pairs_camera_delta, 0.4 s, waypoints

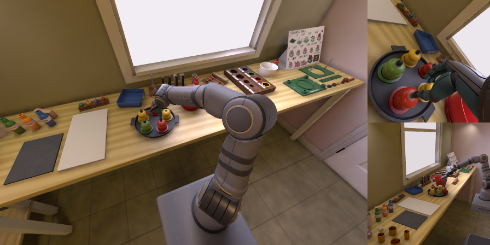R -130 -45 707, 0 66 76, -48 -66 58, 27, tips 12 20 104, 20 59 105, 5 59 105. Base. Camera 614, 0 -65 -76

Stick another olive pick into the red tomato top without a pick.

position x=+0 y=+13 z=+13 rotation rx=+0.1 ry=+0.0 rz=+0.0 grip=+1 thumb thumb_x=+1 thumb_y=-1 thumb_z=+1 index index_x=+0 index_y=+0 index_z=+0 middle middle_x=+0 middle_y=+0 middle_z=+0 | base forward=+0 left=+0 turn_left=+0.0
